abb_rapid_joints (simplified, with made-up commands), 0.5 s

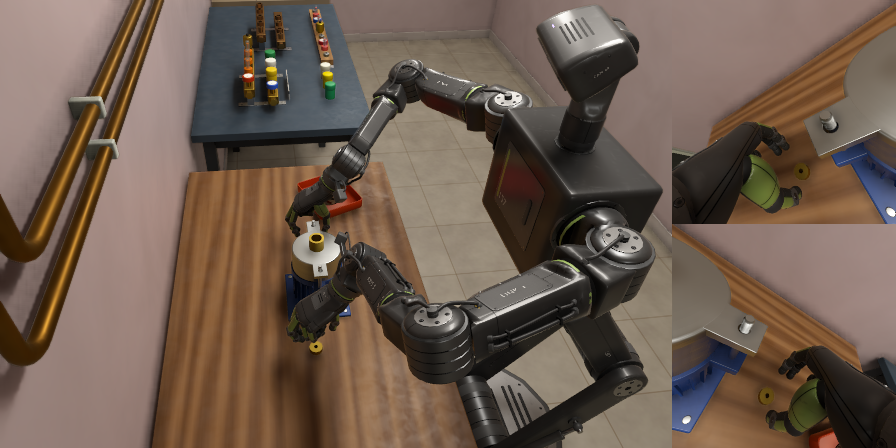R joints 76 64 -100 114 -139 58 -103, 471 -281 852, -6 5 -100, 99 -16 -7, 54, tips 15 12 124, 24 81 126, 6 82 125, -10 40 66, -21 39 59. L joints 87 21 -112 103 46 -72 105, 488 40 854, -6 -4 -100, -99 -15 6, 54, tips 15 -12 124, 24 -81 125, 6 -81 125, -10 -40 66, -22 -39 60. Torso joints 431. Base. Camera 552 734 1772, -11 -74 -66, -99 13 2
T_ROB_R: MoveAbsJ [75.9,64.0,-99.6,113.6,-138.6,58.2,-103.2], v10, fine, tool0;
T_ROB_R: g_MoveTo 54.4;
T_ROB_R: Set_thumb [15.1,11.8,124.3];
T_ROB_R: Set_index [23.8,80.8,125.7];
T_ROB_R: Set_middle [5.9,81.8,125.3];
T_ROB_R: Set_ring [-9.7,39.7,66.4];
T_ROB_R: Set_little [-21.3,39.1,59.4];
T_ROB_L: MoveAbsJ [86.8,21.0,-111.5,102.5,46.3,-72.3,105.4], v10, fine, tool0;
T_ROB_L: g_MoveTo 54.1;
T_ROB_L: Set_thumb [14.9,-11.8,124.0];
T_ROB_L: Set_index [24.0,-81.0,125.4];
T_ROB_L: Set_middle [6.4,-80.9,124.9];
T_ROB_L: Set_ring [-9.9,-40.1,66.3];
T_ROB_L: Set_little [-21.5,-39.2,59.5];
Set_torso [431.3];
Set_base [0.0,0.0,0.0];

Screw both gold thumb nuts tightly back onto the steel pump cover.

T_ROB_R: MoveAbsJ [73.2,65.1,-101.4,113.5,-146.2,50.7,-107.9], v40, fine, tool0;
T_ROB_R: Set_thumb [15.0,11.6,124.3];
T_ROB_R: Set_index [23.8,80.9,125.8];
T_ROB_R: Set_ring [-9.7,39.8,66.6];
T_ROB_R: Set_little [-21.0,39.1,59.0];
T_ROB_L: MoveAbsJ [86.3,21.1,-116.0,103.5,38.6,-67.6,102.8], v50, fine, tool0;
T_ROB_L: Set_thumb [15.3,-11.7,124.0];
T_ROB_L: Set_index [24.0,-80.8,125.4];
T_ROB_L: Set_ring [-9.9,-40.5,66.1];
T_ROB_L: Set_little [-21.0,-39.5,59.0];
Set_torso [430.1];
